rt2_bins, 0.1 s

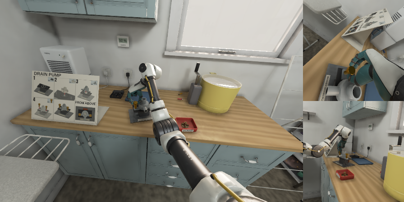R 638 -273 125, 0 0 -100, 57 82 0, 24, tips 15 26 125, 24 64 126, 6 64 125, -10 40 66, -22 39 60. Base. Head -32 28. Camera 122 -52 504, 69 -46 -55, -53 -85 5

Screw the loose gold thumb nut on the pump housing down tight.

0 128 127 128 128 128 128 240 129 130 128 128 127 129 128 127 128 128 128 127 128 128 128 128 128 128 128 128
